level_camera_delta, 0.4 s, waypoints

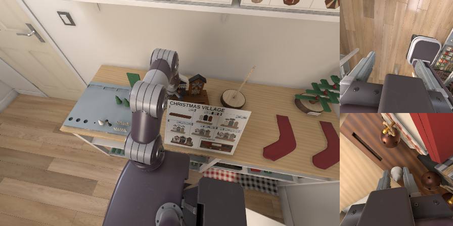R -17 764 561, -16 98 10, 54 0 84, 32. L -433 624 -452, 0 100 0, 17 0 98, 94. Base. Head -80 59. Camera 833, 0 86 52, 100 0 0

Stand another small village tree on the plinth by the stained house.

R502462497 L500500500 B500500500
